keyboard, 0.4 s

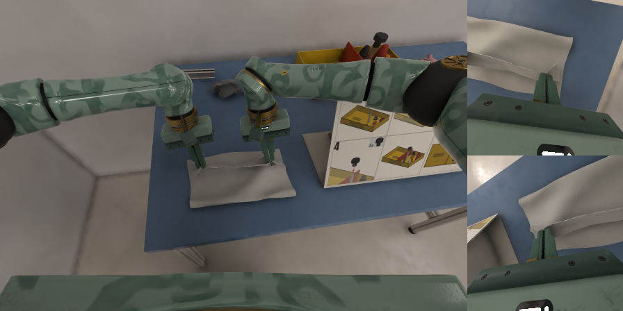R 96 477 307, 22 93 -28, -97 22 -4, 2. L -87 477 285, 18 94 -28, -98 15 -13, 2. Base. Head 0 57. Camera 542, 0 84 54, 100 0 0

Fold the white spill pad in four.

R> a2 f23 w24 k2 e1 l2 z2 L> a2 f25 w23 k3 l2 z2
